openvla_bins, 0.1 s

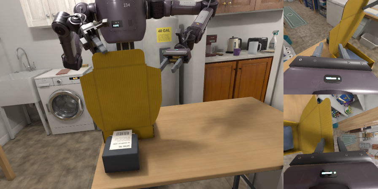R -132 -141 569, 58 71 -40, -1 -48 -88, 42. L 106 -106 657, -53 69 -49, -77 -15 62, 51. Base. Camera 436, -8 -93 -35

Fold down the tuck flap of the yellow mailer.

128 129 130 125 128 128 75 128 128 128 128 128 128 117 128 128 128
